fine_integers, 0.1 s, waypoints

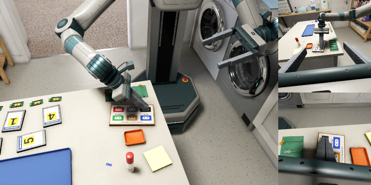R 642 -257 34, 8 61 -79, 99 -14 0, 1. L 578 8 232, 7 -95 -31, -100 -9 4, 128. Camera 1232 -356 736, -69 9 -72, 12 99 1
64159,-25652,3368,-19793,-17212,-6756,68,57805,783,23224,15233,-13515,10686,12800

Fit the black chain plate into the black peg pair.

64218,-25504,3820,-19784,-17301,-6738,2968,57872,746,23170,15228,-13509,10690,12800
